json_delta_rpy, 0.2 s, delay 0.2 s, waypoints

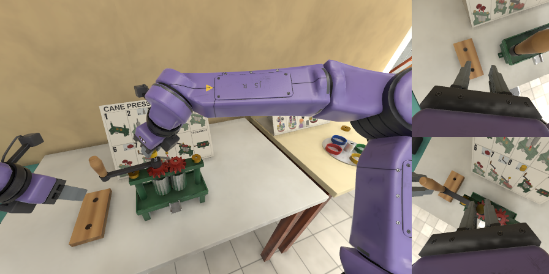R 487 5 253, 45 32 -84, 60 -80 1, 21. L 467 216 183, 40 -23 -89, -50 -87 0, 42. Base. Camera 132 -28 539, 75 -26 -60, -33 -95 0

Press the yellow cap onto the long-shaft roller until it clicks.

{"right": {"position": {"x": -0.3, "y": -1.2, "z": -2.6}, "rotation": {"roll": 0.1, "pitch": 0.0, "yaw": 0.1}, "grip": 0.00}, "left": {"position": {"x": -0.5, "y": -0.1, "z": 0.1}}, "base": {"forward": -0.1, "left": 0.0, "turn_left": 0.1}}
